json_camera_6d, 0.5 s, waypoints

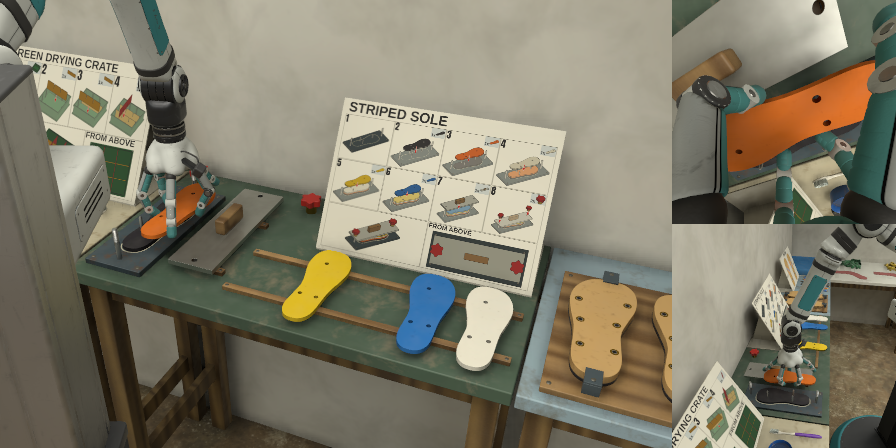R -308 -33 1376, -1 86 51, -97 -12 20, 69, tips 0 -42 146, 104 -34 136, 25 35 147, -25 34 146, -106 -34 136. Base. Camera 767, 1 -85 -52
{"arm": {"position": [-0.308, -0.033, 1.376], "rotation": [-0.232, 0.499, -0.835, -0.973, -0.123, 0.196], "gripper": 0.069, "thumb": [0.000, -0.042, 0.146], "index": [0.104, -0.034, 0.136], "middle": [0.025, 0.035, 0.147], "ring": [-0.025, 0.034, 0.146], "little": [-0.106, -0.034, 0.136]}, "base": [0.000, 0.000, 0.000]}

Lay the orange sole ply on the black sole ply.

{"arm": {"position": [-0.363, -0.050, 1.411], "rotation": [-0.220, 0.503, -0.836, -0.975, -0.122, 0.184], "gripper": 0.065, "thumb": [0.000, -0.039, 0.146], "index": [0.104, -0.034, 0.136], "middle": [0.025, 0.034, 0.146], "ring": [-0.024, 0.033, 0.146], "little": [-0.109, -0.035, 0.132]}, "base": [0.000, 0.000, 0.000]}
